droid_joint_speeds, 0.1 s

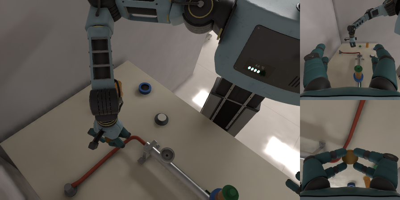R joints 46 84 -70 118 -106 71 -58, 367 -366 101, 0 -1 -100, 6 -100 1, 11, tips 19 -14 109, 19 14 109, -19 15 109, -19 -14 109. L joints 16 19 1 107 -72 92 -154, 423 92 343, -9 -99 -7, -99 10 -10, 112, tips 19 66 131, 19 -66 131, -19 -66 131, -19 66 131. Torso joints 821. Base. Camera 611 -158 753, -57 -20 -80, -43 90 8

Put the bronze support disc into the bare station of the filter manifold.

[0.13, -0.49, 0.11, 0.55, -0.14, 0.57, 0.35, 1.00, 0.000, 0.000, 0.000, 0.000, 0.000, 0.000, 0.000, 0.000, 0.000, 0.000, 0.000, 0.000, 0.00, 0.00, 0.00, 0.00, 0.00, 0.00, 0.00, 0.00, 0.000, 0.000, 0.000, 0.000, 0.000, 0.000, 0.000, 0.000, 0.000, 0.000, 0.000, 0.000, 0.000, 0.000, 0.000, 0.00]
